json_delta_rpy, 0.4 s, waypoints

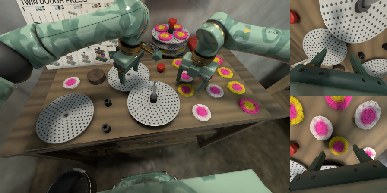R 492 -230 62, 0 0 -100, -70 -71 0, 88. L 533 15 105, 11 13 -99, -78 62 0, 75. Base. Head -7 56. Camera 205 -9 430, 55 -7 -83, -12 -99 0

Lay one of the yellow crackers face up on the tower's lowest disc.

{"right": {"position": {"x": 0.2, "y": 0.1, "z": -0.3}}, "left": {"position": {"x": 59.9, "y": 87.8, "z": -27.1}, "rotation": {"roll": -6.5, "pitch": 5.3, "yaw": 30.8}, "grip": 0.83}, "base": {"forward": -0.1, "left": 0.0, "turn_left": 0.0}}
